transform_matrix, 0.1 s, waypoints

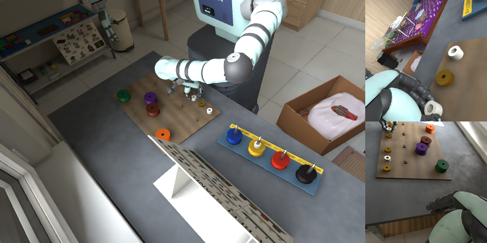R 423 -367 901, -45 -3 -89, 64 69 -34, 81, tips 13 -10 103, 18 89 104, 3 90 105. L 395 120 762, 0 0 -100, 83 -55 0, 14, tips 13 -26 104, 20 -54 105, 5 -53 105. Base. Camera 873 617 1500, -38 -47 -80, -72 70 -7
right matrix: -0.625 0.638 -0.449 0.423 0.723 0.690 -0.027 -0.367 0.293 -0.342 -0.893 0.901; gripper: 0.081; thumb: 0.013 -0.010 0.103; index: 0.018 0.089 0.104; middle: 0.003 0.090 0.105
left matrix: 0.554 0.833 0.001 0.395 0.833 -0.554 0.001 0.120 0.001 0.000 -1.000 0.762; gripper: 0.014; thumb: 0.013 -0.026 0.104; index: 0.020 -0.054 0.105; middle: 0.005 -0.053 0.105
base: 0.000 0.000 0.000

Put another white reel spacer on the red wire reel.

right matrix: -0.625 0.638 -0.449 0.423 0.724 0.690 -0.028 -0.366 0.292 -0.343 -0.893 0.901
left matrix: 0.565 0.825 0.002 0.402 0.825 -0.565 0.000 0.127 0.001 0.002 -1.000 0.776; gripper: 0.000; thumb: 0.014 -0.035 0.102; index: 0.019 -0.047 0.103; middle: 0.005 -0.048 0.103
base: 0.000 -0.001 0.000
